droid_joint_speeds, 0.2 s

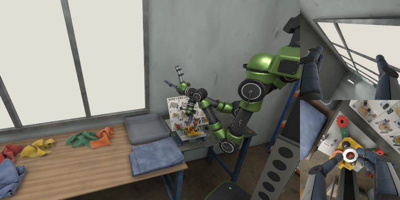R joints -39 29 81 36 -97 114, 487 181 158, 1 -5 -100, 40 -92 5, 30, tips 0 -24 145, 12 23 146, -12 23 147. L joints 13 0 144 1 -56 0, 561 327 570, 77 17 62, 60 13 -79, 126, tips 0 75 145, 12 -74 147, -12 -74 147. Torso joints 669. Base. Camera -218 1068 924, 72 -52 -45, -58 -81 -1

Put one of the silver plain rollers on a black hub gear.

[0.00, -0.01, -0.20, 0.00, 0.22, -0.07, 0.88, 0.000, 0.000, 0.000, 0.000, 0.000, 0.000, 0.000, 0.000, 0.000, 0.00, 0.00, 0.00, 0.00, 0.00, 0.00, 0.00, 0.000, 0.000, 0.000, 0.000, 0.000, 0.000, 0.000, 0.000, 0.000, 0.000, 0.000, 0.000, 0.00]
